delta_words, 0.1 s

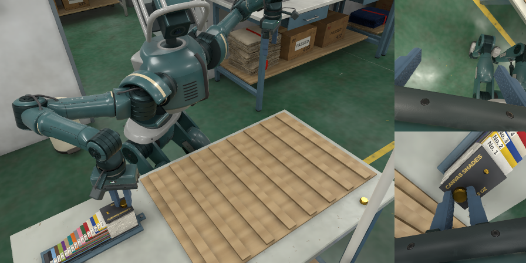R -243 670 526, -1 100 -1, -100 -1 -3, 21. L 271 556 1214, 1 100 0, -47 1 -88, 110. Base. Camera 1570, -4 63 77, 100 6 0

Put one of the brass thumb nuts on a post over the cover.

R down 2 cw 30 close 21 L right 0 B500500500
